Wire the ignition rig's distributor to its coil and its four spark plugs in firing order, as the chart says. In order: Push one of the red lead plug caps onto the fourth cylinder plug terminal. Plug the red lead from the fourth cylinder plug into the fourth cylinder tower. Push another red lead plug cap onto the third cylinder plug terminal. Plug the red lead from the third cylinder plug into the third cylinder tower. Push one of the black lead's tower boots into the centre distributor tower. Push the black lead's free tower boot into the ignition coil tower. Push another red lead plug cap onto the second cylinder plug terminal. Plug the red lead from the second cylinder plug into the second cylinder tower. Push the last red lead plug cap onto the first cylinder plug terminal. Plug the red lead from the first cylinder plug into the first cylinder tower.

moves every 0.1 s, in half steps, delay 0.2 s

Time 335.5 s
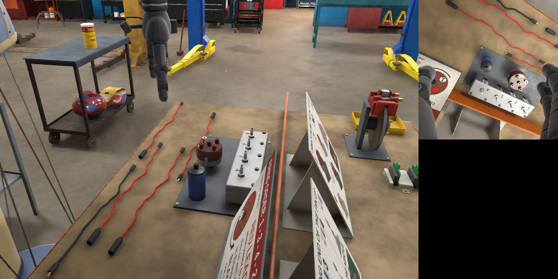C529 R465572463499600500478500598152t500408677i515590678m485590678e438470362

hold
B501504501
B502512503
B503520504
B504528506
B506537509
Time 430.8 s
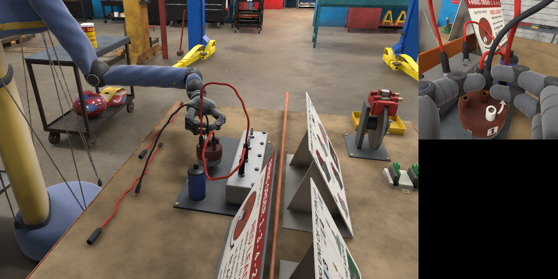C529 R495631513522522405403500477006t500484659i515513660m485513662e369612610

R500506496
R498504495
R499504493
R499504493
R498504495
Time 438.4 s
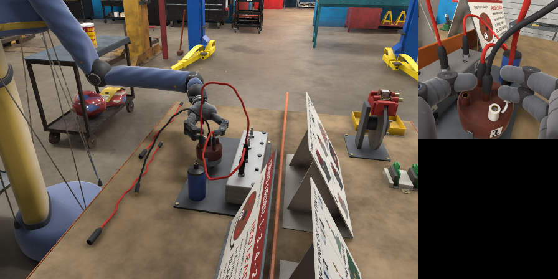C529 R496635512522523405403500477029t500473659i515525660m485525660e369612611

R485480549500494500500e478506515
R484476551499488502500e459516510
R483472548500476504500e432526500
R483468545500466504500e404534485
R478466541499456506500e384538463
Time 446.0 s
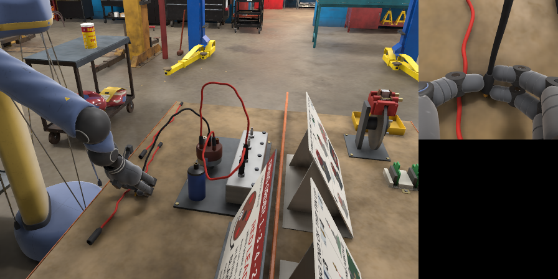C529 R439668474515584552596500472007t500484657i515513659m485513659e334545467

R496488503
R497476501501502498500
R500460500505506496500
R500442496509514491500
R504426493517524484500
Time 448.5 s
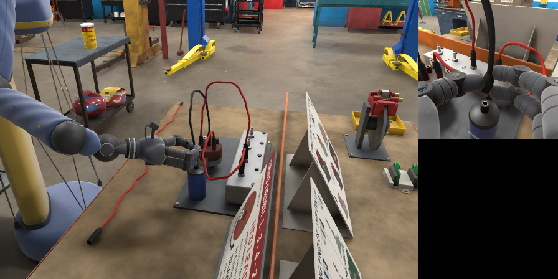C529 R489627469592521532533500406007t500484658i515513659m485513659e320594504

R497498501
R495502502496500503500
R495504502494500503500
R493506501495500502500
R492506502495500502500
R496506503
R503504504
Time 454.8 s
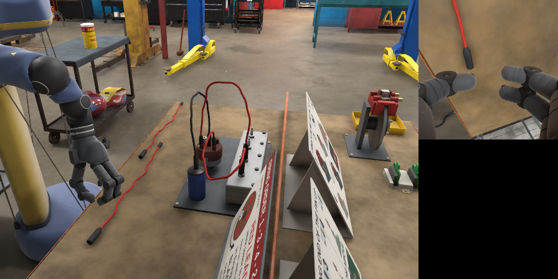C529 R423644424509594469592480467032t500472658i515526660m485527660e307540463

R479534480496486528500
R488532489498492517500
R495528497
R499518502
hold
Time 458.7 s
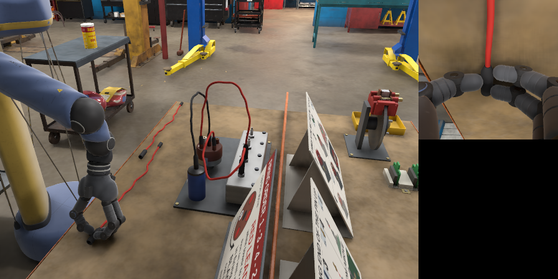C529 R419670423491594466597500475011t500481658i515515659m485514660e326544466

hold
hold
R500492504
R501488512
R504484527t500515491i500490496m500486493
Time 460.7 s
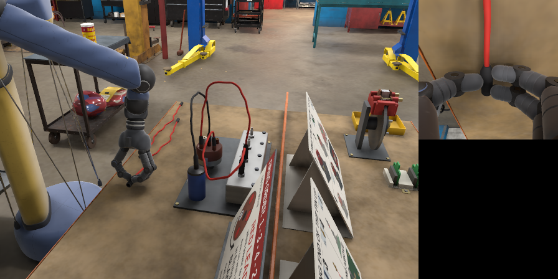C529 R433665487494595468596497472010t500482659i515513659m485514660e357527466

R524456549519522469500t500517489i500490495m500485492e422522485
R526452548522524464500e398538486
R525448545523524462500e389542490
R528444549522526459500
R532442554523526458500
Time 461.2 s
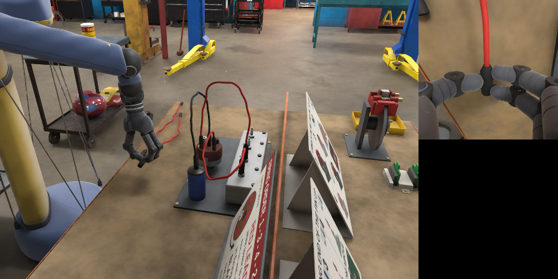C529 R440654502517597484585478452010t500482659i515513659m485514660e337533463

R536444556521526457500
R542446557519526456500e402576531
R552450560520524454500e412582541
R562456565520524454500e426594553
R570460567520526454500e442604566
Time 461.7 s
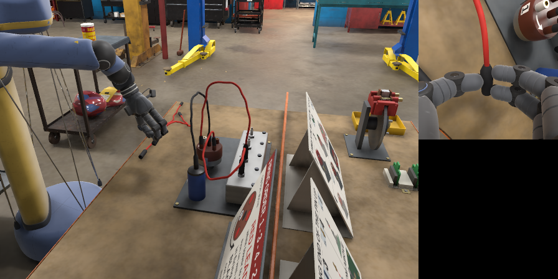C529 R453639518551586494557462427009t500482659i515513659m485514660e312551469

R577462568520526454500e459608576
R578462571519528456500e477610585
R576462570520530459500e495610593
R576464566522532459500e514608601
R576472552523536462500e531604607
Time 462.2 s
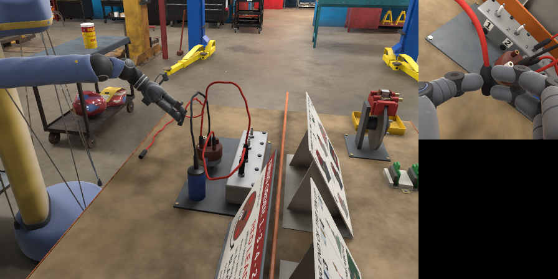C529 R475628537578563491520462410009t500482659i515513659m485514660e305579489

R575478529522538467500e543594610
R573486503523540469500e551582607
R570494476521542473500e559568602
R573498457520542475500e568556593
R579500447519540478500e581544586
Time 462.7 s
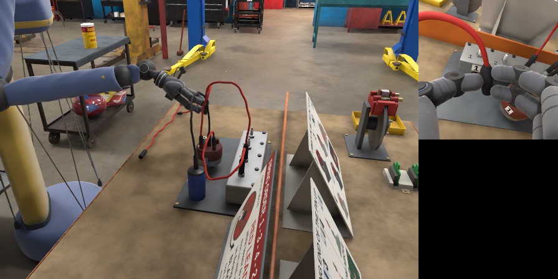C529 R496622541586543473478484404009t500482659i515513659m485514660e317603517

R582502440516532483500e587528567
R587500435510522490500e587510545
R582502440506514494500e582498526
R572504446e570490513
R557510458e554490506
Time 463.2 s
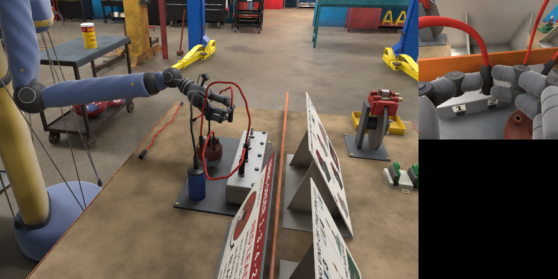C529 R519623524582536456453500412009t500482659i515513659m485514660e339608532

R540512472e541492504
R525512484e529494504
R515506492500500500500e520496504
R506502497t500515490i500492496m500486492
Rt500514491i500493497m500487493
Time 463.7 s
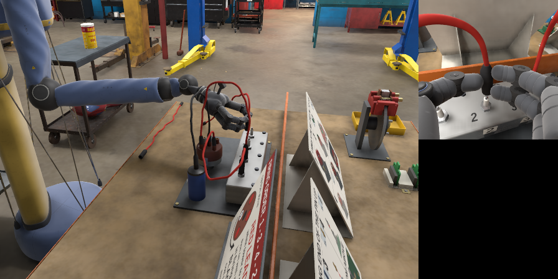C529 R530627516582536456452500412009t500482659i515513659m485514660e348607533

Rt500512492i500495498m500488494
hold
hold
R497500501
R497504501501500498500
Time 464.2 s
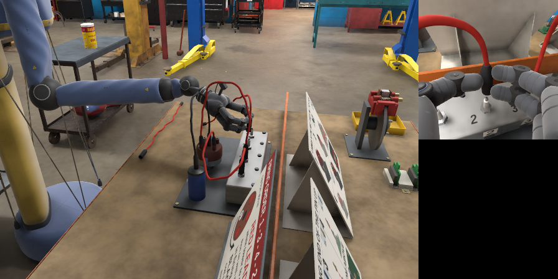C529 R531627516582536456452500412010t500482659i515513659m485514660e348607533

R497512501502500496500
R497518501505500496500
R497516501503500495500
R498516499502500496500
R499514497e506498501
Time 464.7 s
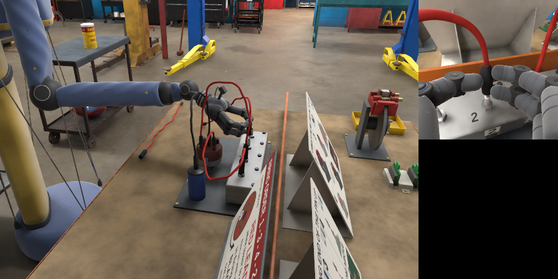C529 R531632516583535456452504412010t500482659i515513660m485514661e347608535

R501512498e509498500
R500512500e507500504
R499516502e506500506
R497516501e506500506
R496520503t500513491i500494497m500488493e505502507
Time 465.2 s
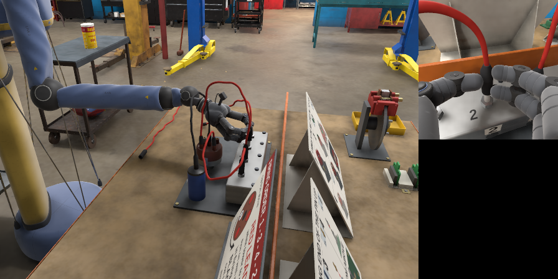C529 R531637515583534457452504412010t500482659i515514660m485514660e348608536

R496522503t500512492e507502508
R497522501t500514491i500493497m500487493e507502508
R497522501t500515490i500492496m500486492e505502507
R497524501t500517489i500491496m500485492e506502506
R499522502e506502506
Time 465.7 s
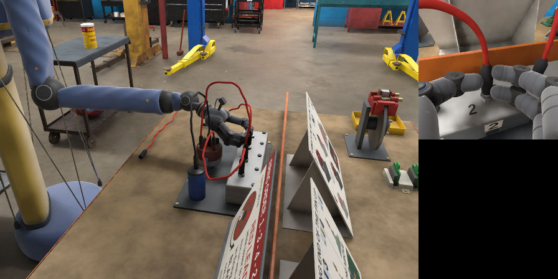C529 R531641515583534457452505412010t500482659i515513659m485514660e348609537

R497520501t500516490i500489494e504500505
Re504500505
hold
hold
R498508504t500512493i500492496m500490495
R498500504t500504498i500497499m500497499
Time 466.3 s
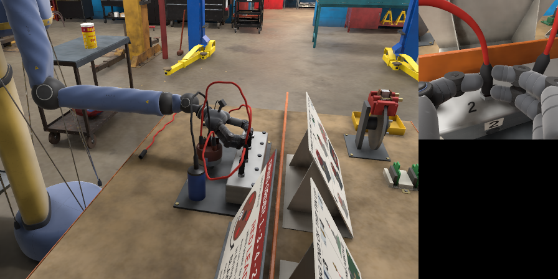C529 R531642515584534457452505412010t500482659i515513659m485514660e348609538

R496496503500500500500t500499500i500501500m500501500
R497494501t500497500i500502500m500502500
R497490501t500496500i500504500m500504500
R497486501t500495500i500505500m500506500
R497486501t500494500i500510500m500509500
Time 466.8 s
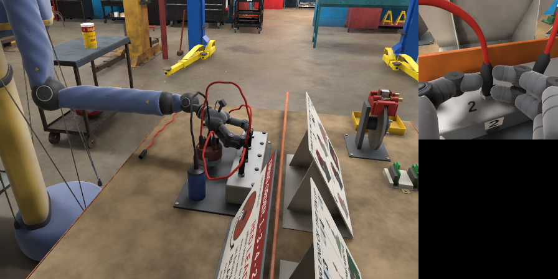C529 R531642515583534457452505412013t500480659i515515659m485515660e348609538

R497486501i500508501m500507500
Rt500498500i500505501
hold
hold
hold
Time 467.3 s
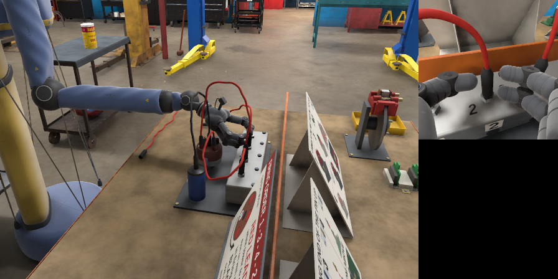C529 R531640515583534457452505412028t500474659i515524660m485524660e348609538

R492492507
R484488512e494500494
R474482518e486502492
R466476525t500498500i500502500m500502500e477504497
R454474534502498505500e468506496
R446468541503496511500e464506492
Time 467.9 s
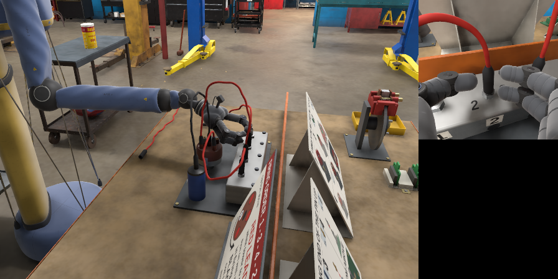C529 R528638518583534457452505412028t500474659i515524660m485525660e343609536

R432464550510494519500e455504487
R422462556514490528500e453504491
R414462563516486534500e453510507
R412466562515486535500e458524544
R422470556513486530500e470534577
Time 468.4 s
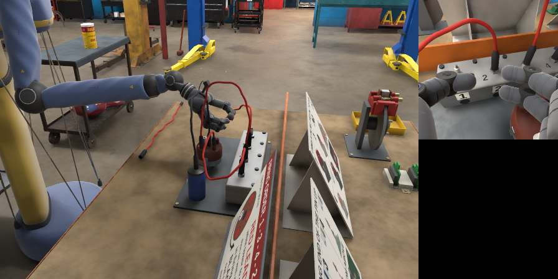C529 R510630532578552466457504410032t500472659i515526660m485526660e329611534

R434478551512486525500e482542609
R441482550511486522500e497546641
R445492564510486519500e509544666
R448504583510486519500e518534669
R455514601510488519500e519520642
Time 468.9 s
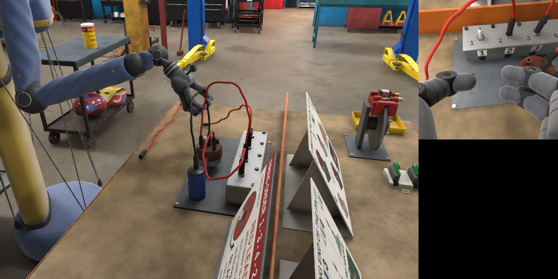C529 R491624547567572482469506405032t500472659i515526660m485526660e324621563

R464522610510492519500e511508601
R469524613508500518500e504502534
R472526616508506518500
R478526609507516522500
R487528604506526526500
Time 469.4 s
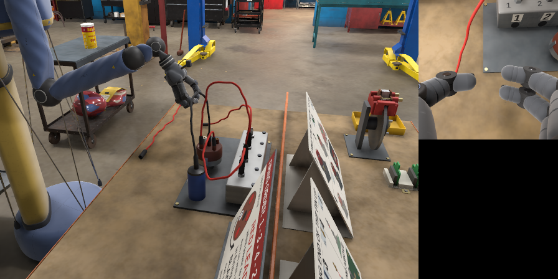C529 R480630576555583492473509404032t500472659i515526660m485526660e323623576

R508536586505532528500e587488499
R529542568507536529500e601490541
R543546543508536527500
R546550525507532524500
R535548510505524516500
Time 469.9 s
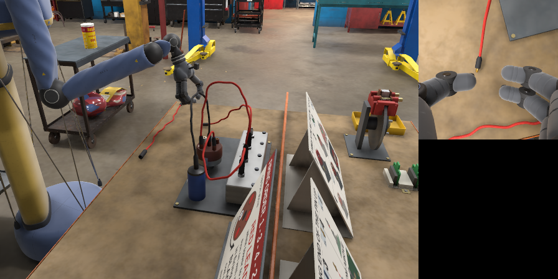C529 R481641598531594485445504416032t500472659i515526660m485526660e345619572

R520542504502514508500
R507530499501506503500
R500516500
R497508501
hold
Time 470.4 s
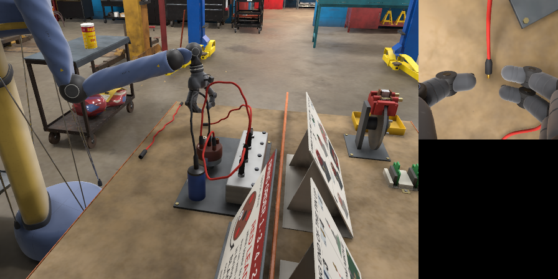C529 R488653600517597484432499426032t500472659i515526660m485526660e354618576

hold
R501504498504494502500
R503514495504486505500
R505526491507476508500
R508536489508468511500
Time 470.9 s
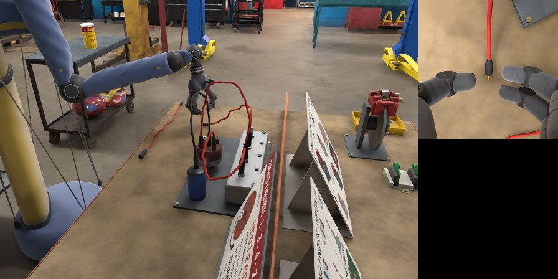C529 R488655600517598486435500424032t500472659i515526660m485526660e353618580

R506538494507472508500
R505534496503480506500
R500528496503488504500
R499522497
R498516499
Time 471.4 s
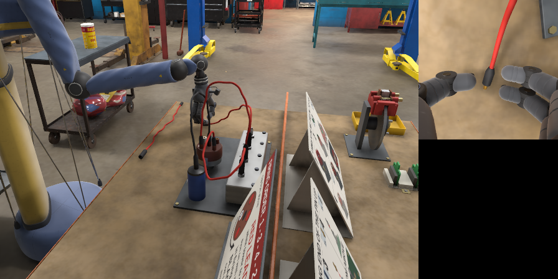C529 R491666598511599494454500411032t500472659i515526660m485526660e355618590

R500508500
R499502502
hold
hold
hold
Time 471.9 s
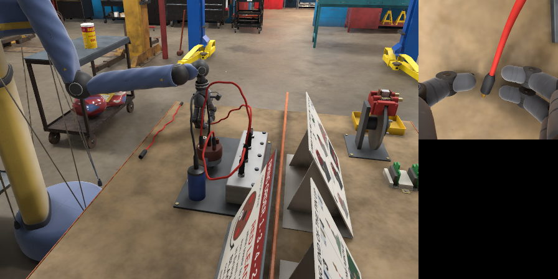C529 R491670598511599495455500411032t500472659i515526660m485526660e355618590

R496494500
R496492500t500506500i500496500m500496500
Ri500495500m500495500
Ri500495500m500495500
Rt500503500i500495500m500495500
Rt500502500i500495500m500495500
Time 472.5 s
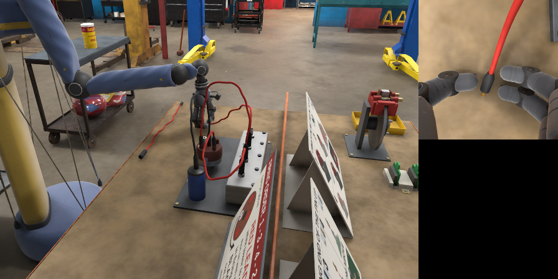C529 R491669598511599495455500411023t500477659i515523660m485523660e354618590

Rt500502500i500495500m500495500
Rt500503500i500495500m500495500
Rt500504500i500495500m500495500
Rt500504500i500495500m500495500
Rt500499500i500495500m500495500
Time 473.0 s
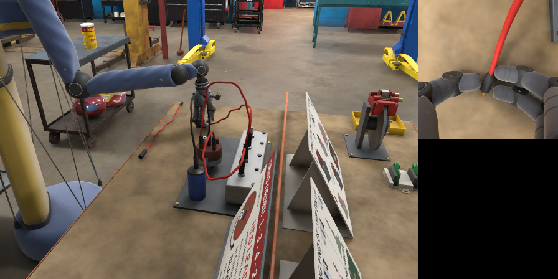C529 R491669598511599495455500411013t500480659i515516660m485516660e354618590

Ri500500499m500495500
Rt500506496i500495497m500495497
Rt500514492i500490494m500492494
Rt500519489i500486492m500489492
Ri500487493
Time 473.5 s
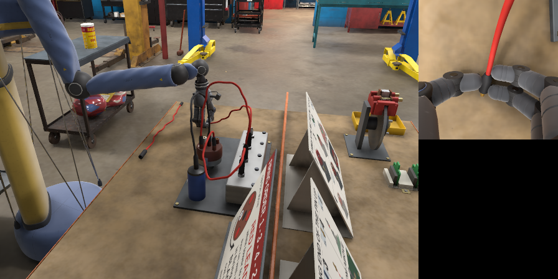C529 R491669598511599495455500411007t500482658i515512660m485510660e354618590

Rt500516491
R497492501m500487493
R497488501i500486493
R498480499499500497500
R495468497499498493500
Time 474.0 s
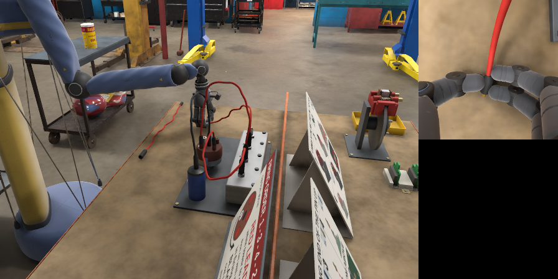C529 R491668598511599495455500411005t500484658i515512659m485511660e354618590

R490456493500494484500
R484448487498492474500
R479438480498492462500
R476434473500490454500
R472434467501492448500e390510425
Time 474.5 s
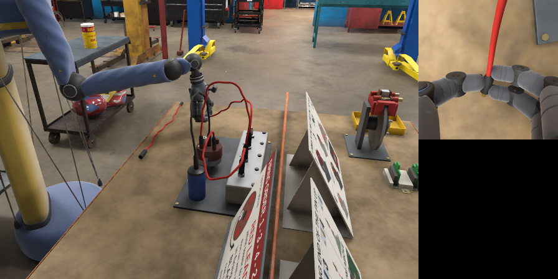C529 R489658595526596495459506409005t500484658i515512660m485511660e342622584

R468438462502496446500e379502412
R465442452503502447500e371500440
R463446442503508447500e369496466
R460446435501518451500e378490464
R458446430500526454500e398488475
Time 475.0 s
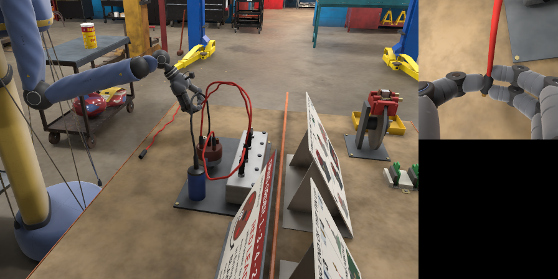C529 R482641585567574497469524408005t500484658i515512660m485511660e309623568

R460448431496534461500e425496512
R464452433492540473500e462504554
R472460437487544482500
R486468442483548489500
R498480444481550497500
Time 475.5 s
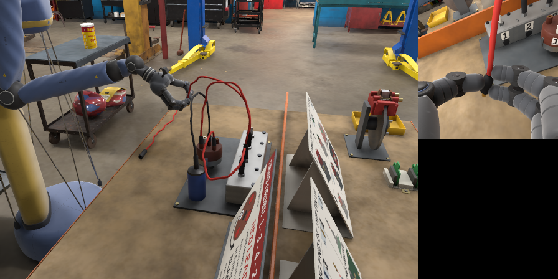C529 R473626566584549475455534418005t500484658i515512660m485512660e293622574

R513488446479550505500
R519496447476552510500
R522498451476550515500
R523496453474548518500e649484573
R522496455472546519500e646476571
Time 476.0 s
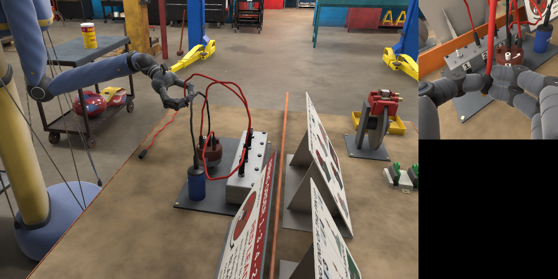C529 R475622549563541434424521439005t500484658i515512660m485512660e321624602

R525498454472544519500e641464587
R537502456477538517500e637454587
R552506453481530515500e637446574
R567512447485520510500e631442561
R574518447492512507500e621438549
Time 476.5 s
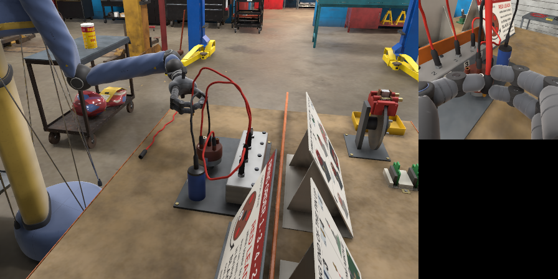C529 R483622534528529409405496469005t500484658i515512660m485512660e356615622

R569520448e601448523
R554520454
R532518461
R517516468
R507510479
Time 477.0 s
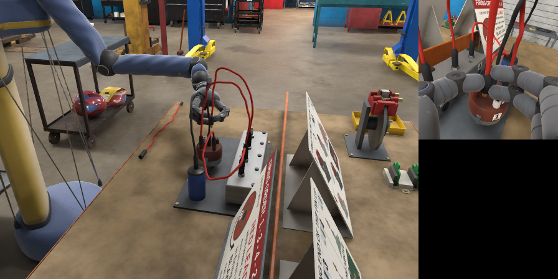C529 R500628520519524405403490478005t500484658i515512660m485512660e377604625

R502504488
R500502496500500500500
hold
hold
hold
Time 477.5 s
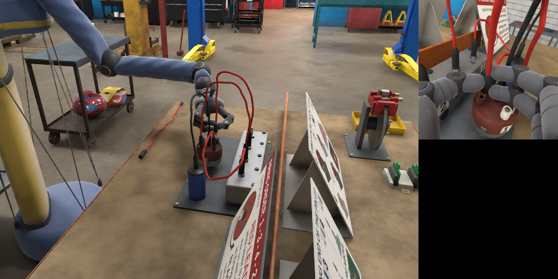C529 R502631516520524405403491478005t500484658i515512660m485512660e379604623

hold
hold
R499496502
R503498504
R504502502
R502504496
